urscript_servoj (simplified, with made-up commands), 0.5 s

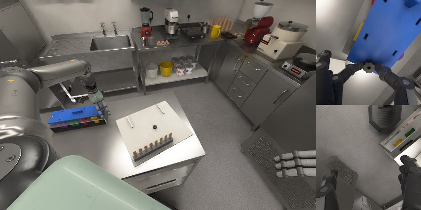R joints -17 129 29 135 -65 30 68, 378 -303 367, 0 0 -100, 0 100 0, 126, tips 0 -75 145, 23 74 147, 0 74 147, -23 74 147. L joints 83 70 -105 63 -70 7 -32, 474 630 107, -1 0 -100, 45 89 0, 21, tips 0 22 144, 23 -82 144, 0 -17 146, -23 -85 143. Torso joints 925. Base. Head 25 47. Camera 126 36 751, 61 29 -74, 43 -90 0
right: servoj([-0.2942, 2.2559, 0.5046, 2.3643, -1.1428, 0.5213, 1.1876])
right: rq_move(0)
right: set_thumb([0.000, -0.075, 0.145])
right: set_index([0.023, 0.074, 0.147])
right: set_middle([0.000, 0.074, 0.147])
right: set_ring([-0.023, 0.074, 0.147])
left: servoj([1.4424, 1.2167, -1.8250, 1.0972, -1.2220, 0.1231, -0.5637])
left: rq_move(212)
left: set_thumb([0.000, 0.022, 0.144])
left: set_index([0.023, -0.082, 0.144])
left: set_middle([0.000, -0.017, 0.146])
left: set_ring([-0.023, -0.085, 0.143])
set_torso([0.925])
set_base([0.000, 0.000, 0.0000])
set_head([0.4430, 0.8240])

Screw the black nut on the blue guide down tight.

right: servoj([-0.2945, 2.2553, 0.5038, 2.3640, -1.1429, 0.5207, 1.1868])
left: servoj([1.4871, 1.2106, -1.8963, 1.0985, -1.2026, 0.1517, -1.2228])
left: rq_move(242)
left: set_thumb([0.000, 0.002, 0.136])
left: set_middle([0.000, 0.013, 0.131])
left: set_ring([-0.023, -0.089, 0.140])
set_base([0.000, 0.000, -0.0002])
set_head([0.4411, 0.8240])
